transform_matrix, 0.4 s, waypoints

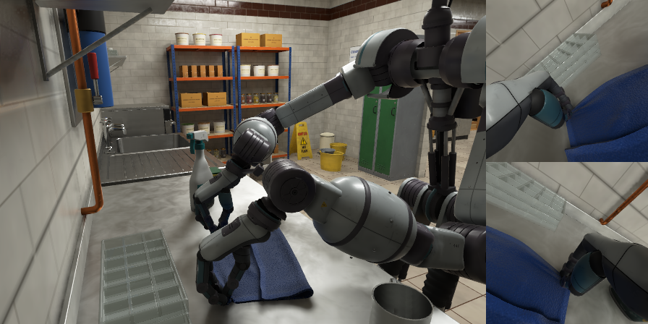R 709 -97 22, 0 0 -100, 98 -22 0, 0, tips 22 40 153, 30 58 154, 6 56 152. L 765 168 22, 0 0 -100, -98 22 0, 0, tips 23 -55 150, 30 -69 154, 6 -67 153. Camera 924 668 425, -36 -90 -26, -93 38 -2
right matrix: 0.220 0.975 0.000 0.709 0.975 -0.220 0.002 -0.097 0.002 0.000 -1.000 0.022; gripper: 0.000; thumb: 0.022 0.040 0.153; index: 0.030 0.058 0.154; middle: 0.006 0.056 0.152
left matrix: -0.216 -0.976 0.003 0.765 -0.976 0.216 -0.004 0.168 0.003 -0.004 -1.000 0.022; gripper: 0.000; thumb: 0.023 -0.055 0.150; index: 0.030 -0.069 0.154; middle: 0.006 -0.067 0.153

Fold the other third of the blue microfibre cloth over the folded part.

right matrix: 0.219 0.976 0.005 0.695 0.976 -0.219 0.000 -0.093 0.001 0.005 -1.000 0.061; thumb: 0.026 0.073 0.140; index: 0.028 0.038 0.143; middle: 0.007 0.050 0.148
left matrix: -0.215 -0.977 0.002 0.750 -0.977 0.215 -0.002 0.172 0.001 -0.003 -1.000 0.060; thumb: 0.025 -0.078 0.139; index: 0.029 -0.048 0.145; middle: 0.006 -0.058 0.149
